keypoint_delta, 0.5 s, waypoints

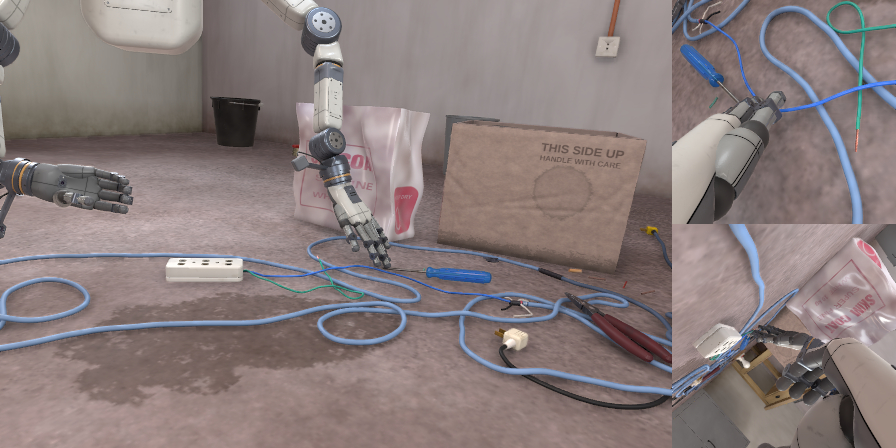R -380 207 788, 83 -3 -56, 54 28 79, 50, tips 15 14 124, 21 79 125, 4 79 125, -12 80 122, -27 82 109. L 30 315 939, -17 98 12, -79 -21 58, 30, tips 55 -104 75, 27 -144 97, 5 -155 101, -18 -142 102, -40 -123 85. Camera 329, 2 26 96, 100 -7 0

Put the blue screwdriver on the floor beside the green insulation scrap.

R500500500502501503498499496t500500500i500500500m500500500r500500500 L507503497501500498493500504t500499499i500500500m499505506r500497496l500500500
